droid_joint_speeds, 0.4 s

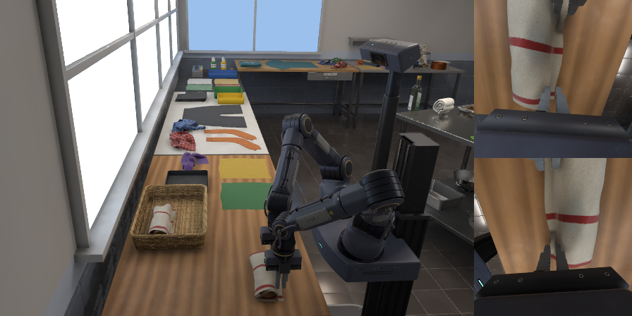R joints -43 60 8 87 -27 52 -22, 373 155 34, 0 -1 -100, 100 0 0, 10. L joints 52 31 49 119 -57 53 -57, 378 295 37, 0 0 -100, -100 0 0, 10. Torso joints 491. Base. Camera 613 1289 905, -8 -92 -39, -100 7 2

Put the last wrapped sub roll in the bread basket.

[-0.01, 0.04, -0.01, 0.02, -0.01, -0.06, 0.02, 0.91, -0.02, 0.04, -0.06, 0.04, -0.08, -0.06, 0.06, 0.91, 0.000, 0.000, 0.000, 0.000]
